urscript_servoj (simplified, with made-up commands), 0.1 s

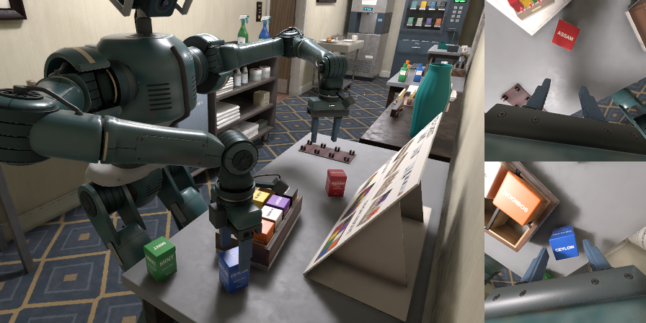R joints 100 47 -110 103 -87 76 -8, 458 -214 83, 1 0 -100, 89 -46 1, 64. L joints 110 60 -111 107 -82 84 -3, 439 291 147, 0 0 -100, -74 -67 0, 53. Torso joints 356. Base. Camera 732 -622 516, -48 76 -44, 84 55 2
right: servoj([1.7457, 0.8132, -1.9247, 1.8048, -1.5101, 1.3231, -0.1327])
right: rq_move(107)
left: servoj([1.9224, 1.0462, -1.9332, 1.8706, -1.4233, 1.4697, -0.0501])
left: rq_move(132)
set_torso([0.356])
set_base([0.000, 0.000, 0.0000])

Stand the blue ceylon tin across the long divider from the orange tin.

right: servoj([1.7272, 0.8115, -1.9319, 1.8032, -1.5270, 1.3048, -0.1283])
set_base([0.000, 0.000, 0.0001])
